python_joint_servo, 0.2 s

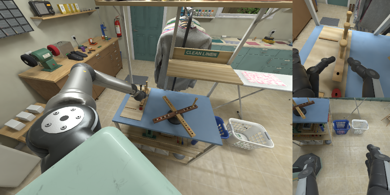R joints 72 134 -85 118 -38 31 146, 308 -573 1181, 63 27 -73, 49 -86 11, 126, tips 0 -75 145, 23 74 147, 0 74 147, -23 74 147. L joints 78 70 -117 98 -21 -49 -135, 586 529 962, 60 43 -67, 58 -81 0, 30, tips 0 25 145, 23 -102 129, 0 -23 147, -23 -100 131. Torso joints 886. Base. Head 42 46. Camera 112 54 1614, 52 47 -72, 67 -74 0
right.servo_j([1.249, 2.344, -1.484, 2.057, -0.662, 0.534, 2.549])
right.gripper.move(0.126)
right.move_thumb(0.000, -0.075, 0.145)
right.move_index(0.023, 0.074, 0.147)
right.move_middle(0.000, 0.074, 0.147)
right.move_ring(-0.023, 0.074, 0.147)
left.servo_j([1.368, 1.216, -2.045, 1.713, -0.366, -0.852, -2.350])
left.gripper.move(0.030)
left.move_thumb(0.000, 0.025, 0.145)
left.move_index(0.023, -0.102, 0.129)
left.move_middle(0.000, -0.023, 0.147)
left.move_ring(-0.023, -0.100, 0.131)
torso.move(0.886)
base.move(0.000, 0.000, 0.000)
head.move(0.733, 0.799)

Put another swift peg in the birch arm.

right.servo_j([1.249, 2.342, -1.487, 2.057, -0.661, 0.532, 2.549])
left.servo_j([1.375, 1.183, -2.074, 1.660, -0.348, -0.822, -2.343])
left.move_thumb(0.000, 0.026, 0.144)
left.move_index(0.023, -0.103, 0.130)
left.move_middle(0.000, -0.024, 0.147)
left.move_ring(-0.023, -0.103, 0.128)
head.move(0.732, 0.800)
